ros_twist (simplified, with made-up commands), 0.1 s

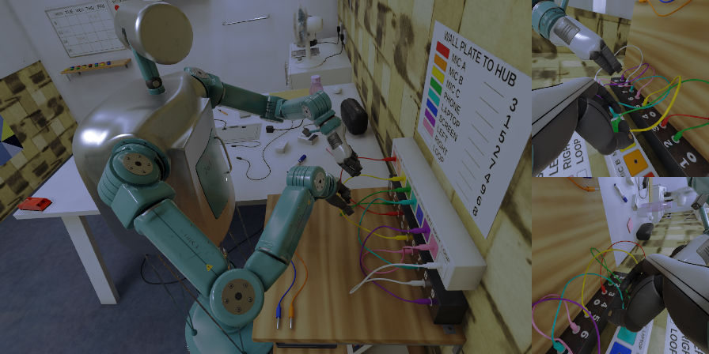R 504 -72 184, 64 -8 -76, -1 99 -12, 8, tips 18 31 106, 18 64 108, 6 43 74. L 543 54 217, 64 9 -76, 0 99 12, 7, tips 17 -31 106, 18 -63 108, 6 -43 74. Base. Camera 408 -686 778, -15 78 -60, 99 8 -15

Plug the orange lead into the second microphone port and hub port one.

right_twist: {linear: {x: 0.000, y: 0.000, z: 0.000}, angular: {x: 0.00, y: 0.00, z: 0.00}}
right_gripper: {position: 0.008}
right_thumb: {thumb_x: 0.000, thumb_y: 0.000, thumb_z: 0.000}
right_index: {index_x: 0.000, index_y: 0.000, index_z: 0.000}
right_middle: {middle_x: 0.000, middle_y: 0.000, middle_z: 0.000}
left_twist: {linear: {x: 0.000, y: 0.000, z: 0.000}, angular: {x: 0.00, y: 0.00, z: 0.00}}
left_gripper: {position: 0.007}
left_thumb: {thumb_x: 0.000, thumb_y: 0.000, thumb_z: 0.000}
left_index: {index_x: 0.000, index_y: 0.000, index_z: 0.000}
left_middle: {middle_x: 0.000, middle_y: 0.000, middle_z: 0.000}
cmd_vel: {linear: {x: -0.065, y: -0.054}, angular: {z: 0.00}}
